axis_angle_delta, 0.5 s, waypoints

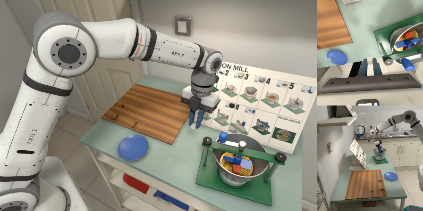R 588 -145 193, -24 -5 -97, 24 -97 0, 15. Base. Camera 224 -432 693, 45 60 -66, 75 -66 -8

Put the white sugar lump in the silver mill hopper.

position: 7.6 -11.1 -0.5; rotation: -0.04 -0.01 1.00 14.2; gripper: 1.3
base: 0.0 0.0 0.0
